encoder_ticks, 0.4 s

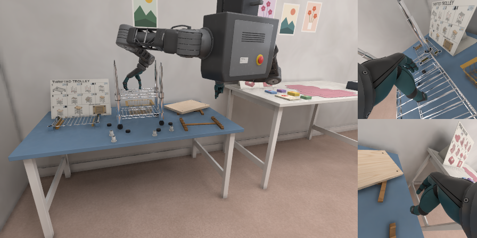R joints 14 56 -40 128 14 -102 104, 428 -319 169, 6 2 -100, 56 -83 2, 25, tips 15 19 124, 15 75 126, 6 44 74, -10 40 66. L joints 97 32 -114 81 68 -90 126, 628 275 254, 1 -2 -100, -26 -96 1, 75, tips 15 -2 124, 21 -91 126, 4 -93 125, -12 -91 121. Torso joints 287. Base. Camera -684 762 529, 78 -52 -34, -54 -84 2
2212,2689,1594,3499,2204,890,3234,25,15,19,124,15,75,126,6,44,74,-10,40,66,3147,2417,749,2967,2825,1020,3482,75,15,-2,124,21,-91,126,4,-93,125,-12,-91,121,287,0,0,2048

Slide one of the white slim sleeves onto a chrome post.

2212,2689,1594,3499,2203,890,3234,25,15,19,124,15,75,126,6,44,73,-10,40,65,3154,2419,754,2971,2828,1013,3477,74,15,-2,124,21,-91,126,4,-91,126,-12,-91,121,287,0,0,2048
